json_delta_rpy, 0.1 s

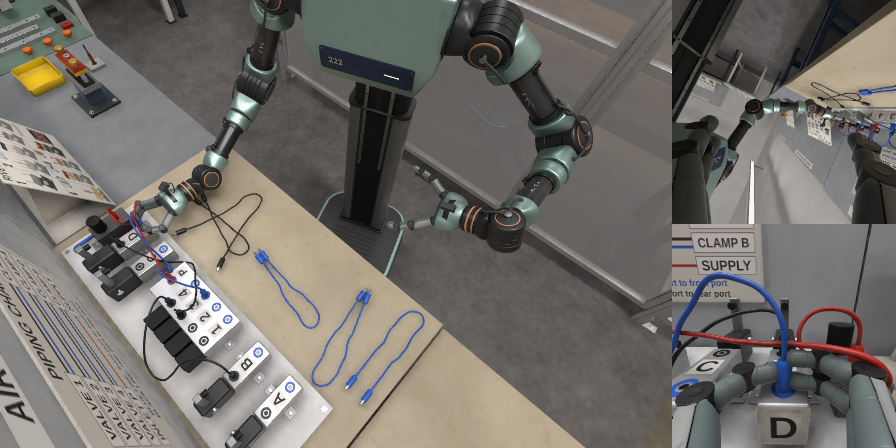R 569 -471 896, 94 -34 -1, -34 -94 6, 6, tips 0 -12 128, 12 10 131, -12 11 130. L 301 188 1061, -23 -91 -34, 93 -10 -36, 126, tips 0 75 145, 12 -74 147, -12 -74 147. Base. Camera 833 212 1780, -48 -18 -86, -39 92 2

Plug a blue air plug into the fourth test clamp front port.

{"right": {"position": {"x": 0.0, "y": 0.3, "z": 0.2}, "rotation": {"roll": 0.1, "pitch": 0.2, "yaw": 0.0}, "grip": 0.00}}
